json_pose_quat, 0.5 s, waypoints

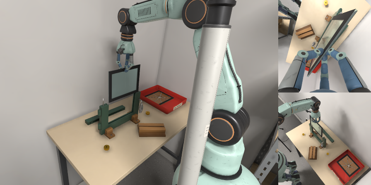R 489 145 1134, -1 0 -100, 95 31 -1, 0, tips 0 -11 145, 4 2 146, -5 2 146. Base. Camera -271 521 1450, 75 -47 -46, -48 -87 11
{"arm": {"position": [0.489, 0.145, 1.134], "rotation": [0.003, -0.588, -0.809, 0.002], "gripper": 0.000, "thumb": [0.000, -0.011, 0.145], "index": [0.004, 0.002, 0.146], "middle": [-0.005, 0.002, 0.146]}, "base": [0.000, 0.000, 0.000]}

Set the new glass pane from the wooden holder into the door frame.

{"arm": {"position": [0.505, 0.151, 1.118], "rotation": [0.002, -0.585, -0.811, 0.000], "gripper": 0.060, "thumb": [0.000, 0.026, 0.113], "index": [-0.038, -0.022, 0.086], "middle": [0.037, -0.022, 0.089]}}
